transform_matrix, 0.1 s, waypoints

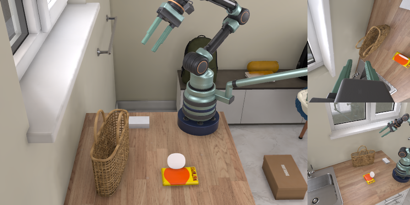R 246 -65 429, 68 -18 -71, -55 51 -66, 32. Camera 1074 596 881, -66 -52 -54, -62 79 0
matrix: -0.481 -0.548 0.684 0.246 -0.840 0.511 -0.182 -0.065 -0.250 -0.663 -0.706 0.429; gripper: 0.032

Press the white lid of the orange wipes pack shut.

matrix: -0.093 -0.734 0.673 0.246 -0.984 -0.036 -0.175 -0.062 0.153 -0.678 -0.719 0.421
